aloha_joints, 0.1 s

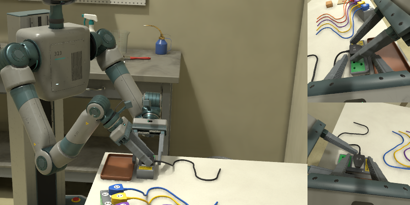R joints 31 2 -8 115 27 -102 167, 680 -94 856, 56 43 -71, 61 -80 0, 60. L joints 36 7 -35 108 -144 78 -3, 660 -82 837, 47 -63 -62, -80 -60 0, 80. Torso joints 618. Camera 1743 -1319 1609, -62 72 -32, 75 66 3
[0.622, 0.129, -0.606, 1.884, -2.511, 1.368, -0.052, 0.63, 0.540, 0.039, -0.137, 2.011, 0.466, -1.781, 2.908, 0.47, 0.618]

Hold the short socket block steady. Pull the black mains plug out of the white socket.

[0.623, 0.128, -0.606, 1.881, -2.510, 1.368, -0.052, 0.35, 0.539, 0.038, -0.138, 2.008, 0.465, -1.778, 2.908, 0.20, 0.618]
